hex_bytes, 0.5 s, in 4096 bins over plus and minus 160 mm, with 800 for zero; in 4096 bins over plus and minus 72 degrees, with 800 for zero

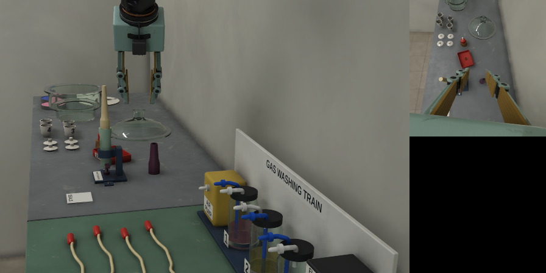R -165 298 1422, -6 87 48, 99 0 12, 56. Camera 526, 1 28 96, 100 -2 0

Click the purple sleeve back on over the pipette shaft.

58D94DA1E8099597F8AF2
